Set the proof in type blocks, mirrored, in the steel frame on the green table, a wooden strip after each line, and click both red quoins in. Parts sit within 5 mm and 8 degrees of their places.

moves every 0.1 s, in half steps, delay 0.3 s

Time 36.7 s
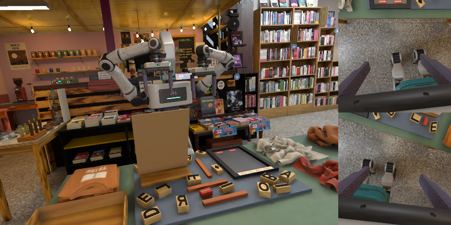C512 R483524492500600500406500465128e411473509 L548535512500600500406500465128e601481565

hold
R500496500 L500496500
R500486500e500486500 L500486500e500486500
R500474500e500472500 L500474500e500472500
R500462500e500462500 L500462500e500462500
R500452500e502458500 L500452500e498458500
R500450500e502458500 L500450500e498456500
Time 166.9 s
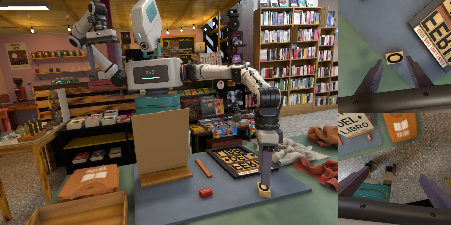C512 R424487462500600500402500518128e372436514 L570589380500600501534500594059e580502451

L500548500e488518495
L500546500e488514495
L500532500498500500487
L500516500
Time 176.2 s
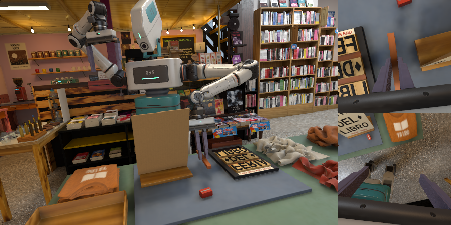C512 R424487462500600500402500518128e373436514 L529589425503597474400501490016e593500464

L550500549506562498500
L552502548506562500500
L552502550504562500500
L552502550502562500500
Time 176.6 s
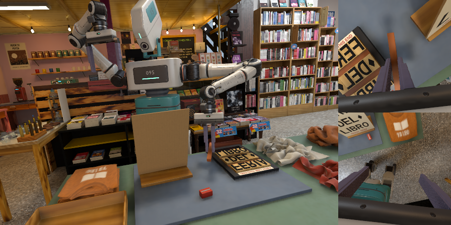C512 R424487462500600500402500518128e373436514 L539587435495598480406502534016e605498480

L552502552502562502500
L554504552500564504500e507504596
L554506550498562504500e502504588
L547508547498554504500e499498572
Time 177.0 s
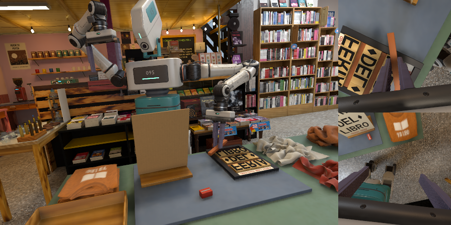C512 R424487462500600500402500518128e373436514 L551587447486598487432500573016e612498502

L541512539498542502500e496498552
L528512526498528502500
L517510515498516500500
L507508508
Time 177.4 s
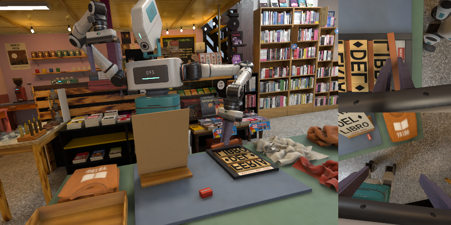C512 R424487462500600500402500518128e372436514 L562589458478597493469499595016e612498521

hold
L500500500
hold
hold
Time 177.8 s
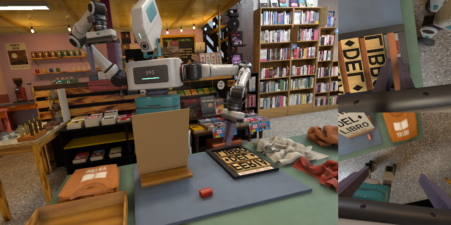C512 R424487462500600500402500518128e372436514 L565591460477597495478500598016e612498527

L498500500
L494504498500500502500
L494520498
L498534500
L500528496
L497512492
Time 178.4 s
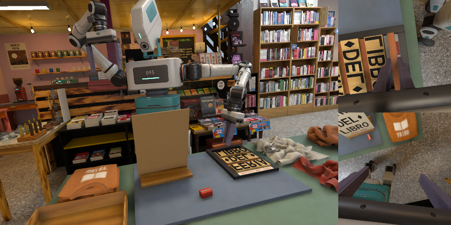C512 R424487462500600500402500518128e373436514 L564592460477597495478500598016e612498526

L498510494500500502500
L502514498498500504500
L502512500498500506500
L500508502498500506510
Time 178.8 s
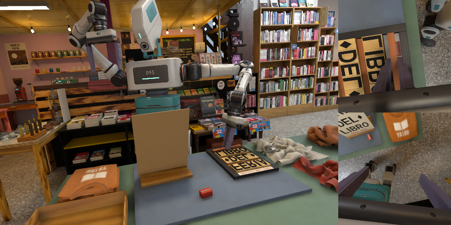C512 R424487462500600500402500518128e373436514 L564597459476597495478500598016e612498522

L500504502500500502503
L500500502500500500500
L500500500
hold
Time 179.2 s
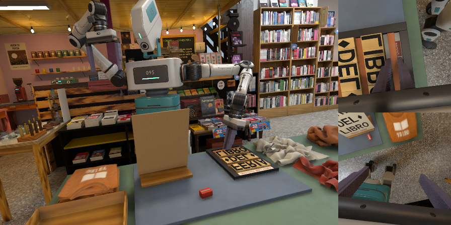C512 R424487462500600500402500518128e373436514 L564599459473596494479500598016e612498522

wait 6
L498500500
hold
hold
hold
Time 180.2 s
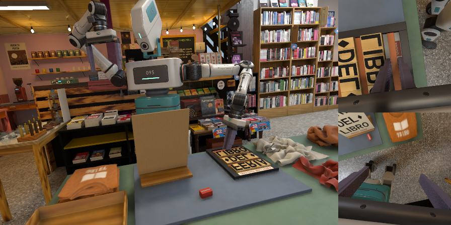C512 R424487462500600500402500518128e373436514 L564599460473596494479500598019e612498522

L500488502
L500478502
L500478502504500502500
L499480508510500503500
L494488528522500504500
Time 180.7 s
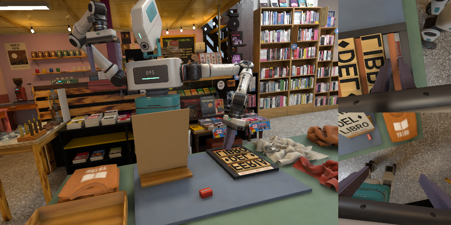C512 R424487462500600500402500518128e373436514 L564598460473596494479500598019e612497522

L489498547530500506500e501506480
L492506535530500506500
L497510512525500506500
L500512502516500503500
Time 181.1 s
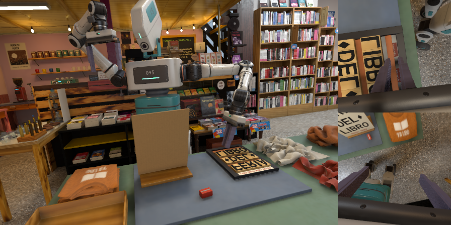C512 R424487462500600500402500518128e373436514 L563594463471596502479491597019e612497522

L500510498
L502506494
L503506488
L505508482
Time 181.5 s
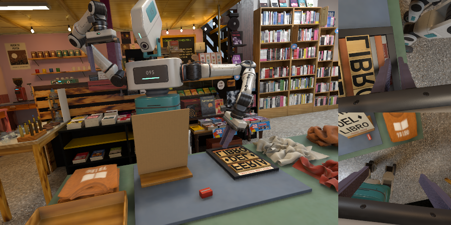C512 R424487462500600500402500518128e372436514 L562596467467592520479472594019e613498514

L503506482
hold
L500498502
L500498506
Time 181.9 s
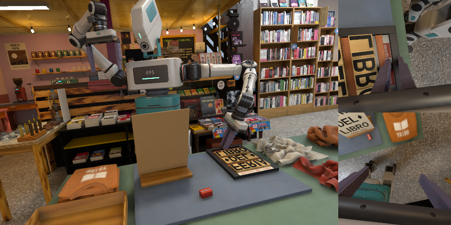C512 R424487462500600500402500518128e372436514 L563597465467592520479472594019e613498511

hold
hold
hold
L500464500
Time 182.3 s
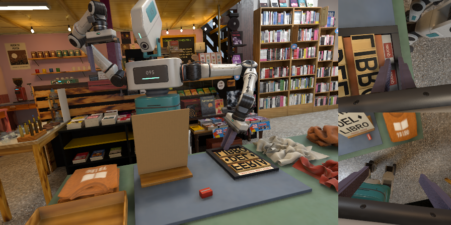C512 R424487462500600500402500518128e372436514 L563597464467592520479472594019e613498510

L494430498
L471436490498500496500
L442458480495498492529
L420478472495498490500
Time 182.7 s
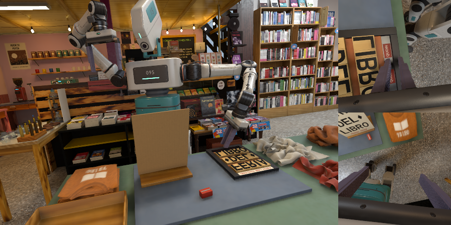C512 R424487462500600500402500518128e372436514 L563592464467592520479473594019e613498512

L407492466495498490500
L401498467495498490500
L399500467493498490500
L399502465493498490500e453494375
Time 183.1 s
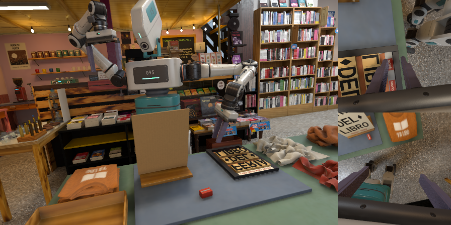C512 R424487462500600500402500518128e373436514 L549584459473595516476477594043e612498507

L401502465493496490500e437488376
L403502465493496490500
L401504465493498490500
L399504465493498490500
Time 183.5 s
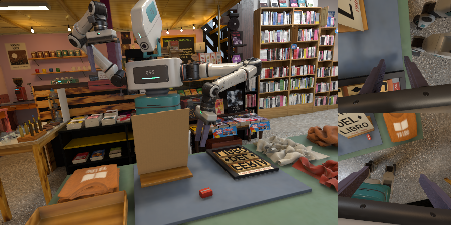C512 R424487462500600500402500518128e373436514 L526584451481597512474483595048e605497481

L399504467495498490500
L399504467493498490500
L399506467493498492500e385498438
L401508467493498492500
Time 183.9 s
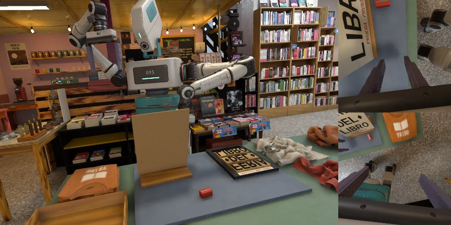C512 R424487462500600500402500518128e373436514 L504585444489599507471490595048e586496456

L403508467493498492500
L416508472494498494500
L434510477496500496500
L455510483498500498500
